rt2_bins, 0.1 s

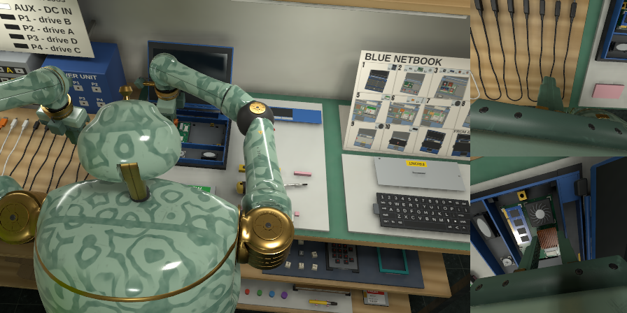R 569 45 884, 1 0 -100, 100 0 1, 31. L 405 269 968, 6 -1 -100, -17 -99 0, 0. Base. Camera -261 -186 1842, 60 2 -80, 8 -100 3

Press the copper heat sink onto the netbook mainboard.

0 128 127 128 128 128 128 255 128 128 128 128 128 128 255 128 128 128
